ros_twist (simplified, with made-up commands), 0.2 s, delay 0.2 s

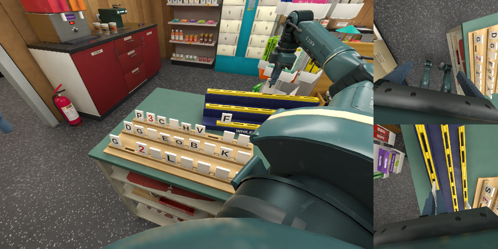R 274 -727 203, 3 -4 -100, -60 80 -5, 6. L 448 106 307, 0 0 -100, 0 -100 0, 110. Base. Head -43 41. Camera 91 -57 476, 55 -51 -66, -68 -73 0

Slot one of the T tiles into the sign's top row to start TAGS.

right_twist: {linear: {x: 0.000, y: -0.005, z: -0.027}, angular: {x: 0.00, y: 0.00, z: 0.00}}
right_gripper: {position: 0.000}
left_twist: {linear: {x: 0.000, y: 0.000, z: 0.000}, angular: {x: 0.00, y: 0.00, z: 0.00}}
left_gripper: {position: 0.110}
cmd_vel: {linear: {x: 0.000, y: 0.000}, angular: {z: 0.00}}
head: {pan: 0.00, tilt: 0.00}
